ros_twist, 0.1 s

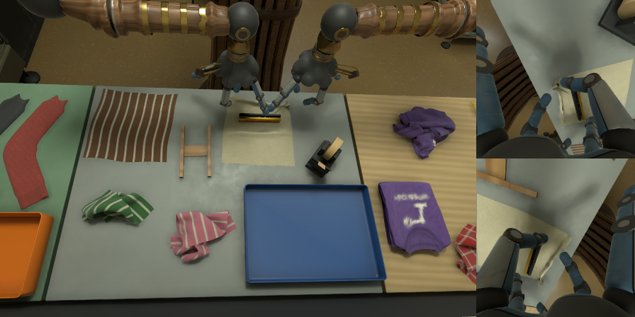R 371 -90 89, -1 -2 -100, -91 41 0, 41, tips 0 -34 178, 143 0 160, 0 26 178, -125 -14 173. L 367 145 96, 1 -1 -100, 88 48 0, 34, tips 0 27 179, 146 0 158, 0 -27 179, -126 1 173. Base. Camera 890 -125 800, -37 7 -93, 1 100 7

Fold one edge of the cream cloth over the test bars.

right_twist: {linear: {x: -0.026, y: -0.016, z: 0.005}, angular: {x: -0.02, y: 0.02, z: 0.51}}
right_gripper: {position: 0.038}
right_thumb: {thumb_x: 0.000, thumb_y: -0.035, thumb_z: 0.002}
right_index: {index_x: 0.000, index_y: 0.000, index_z: 0.000}
right_middle: {middle_x: 0.000, middle_y: 0.000, middle_z: 0.000}
right_ring: {ring_x: 0.000, ring_y: 0.000, ring_z: 0.000}
left_twist: {linear: {x: -0.011, y: -0.030, z: -0.003}, angular: {x: 0.01, y: -0.04, z: -0.32}}
left_gripper: {position: 0.034}
left_thumb: {thumb_x: 0.000, thumb_y: 0.000, thumb_z: 0.000}
left_index: {index_x: 0.000, index_y: 0.000, index_z: 0.000}
left_middle: {middle_x: 0.000, middle_y: 0.000, middle_z: 0.000}
left_ring: {ring_x: 0.000, ring_y: 0.000, ring_z: 0.000}
cmd_vel: {linear: {x: 0.000, y: 0.000}, angular: {z: 0.00}}
